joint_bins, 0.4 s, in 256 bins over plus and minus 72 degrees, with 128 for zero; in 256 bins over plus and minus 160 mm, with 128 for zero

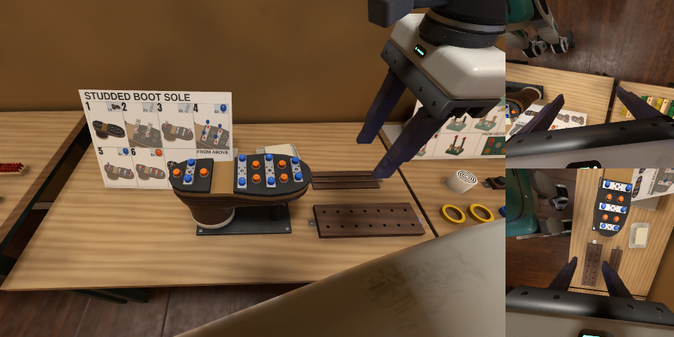R joints 116 70 -83 131 -62 107 -8, 294 -274 1061, 0 0 -100, 96 -28 0, 60. L joints -10 119 25 109 122 -93 29, 365 381 1088, 0 0 -100, 0 100 0, 128. Torso joints 344. Base. Head -18 52. Camera 141 -23 1306, 59 -19 -79, -31 -95 0

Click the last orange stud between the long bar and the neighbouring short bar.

done
